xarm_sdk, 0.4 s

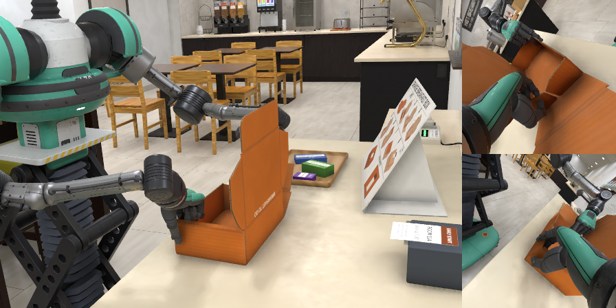R 417 -121 45, -4 16 -99, -24 96 16, 24, tips 17 33 124, 24 91 128, 6 55 123, -10 44 55, -22 42 51. L 508 115 40, 20 -12 -97, 13 99 -10, 0, tips 20 -36 106, 20 -50 106, 7 -45 62, -10 -43 56, -22 -42 50. Base. Camera 942 -921 495, -43 86 -28, 90 43 -5
right.set_servo_cartesian([416.5, -120.9, 44.6, 170.5, 0.0, -165.9])
right.set_gripper_position(215)
right.move_thumb(17.4, 33.5, 124.3)
right.move_index(24.1, 90.7, 128.0)
right.move_middle(5.5, 54.9, 123.4)
right.move_ring(-10.0, 43.8, 55.3)
right.move_little(-22.3, 41.6, 51.3)
left.set_servo_cartesian([508.2, 114.5, 40.2, -174.4, 12.2, 173.7])
left.set_gripper_position(0)
left.move_thumb(20.0, -35.9, 105.9)
left.move_index(19.6, -50.2, 106.4)
left.move_middle(6.6, -45.4, 62.4)
left.move_ring(-10.0, -43.1, 56.2)
left.move_little(-22.0, -42.1, 50.5)
base.move(0.0, 0.0, 0.0)

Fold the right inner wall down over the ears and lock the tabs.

right.set_servo_cartesian([415.7, -124.0, 48.4, 166.4, -1.9, -166.7])
right.set_gripper_position(61)
right.move_thumb(18.0, 58.6, 113.7)
right.move_index(23.3, 89.3, 128.2)
right.move_middle(5.1, 48.0, 119.9)
right.move_ring(-9.9, 42.8, 55.9)
right.move_little(-21.9, 41.6, 51.4)
left.set_servo_cartesian([507.4, 114.5, 32.3, -174.4, 11.8, 173.5])
left.move_thumb(22.8, -53.9, 97.0)
left.move_index(23.5, -33.2, 91.6)
left.move_middle(6.6, -45.5, 62.4)
left.move_ring(-10.2, -42.4, 56.0)
left.move_little(-21.7, -42.2, 50.5)
base.move(-0.1, 0.0, 0.0)
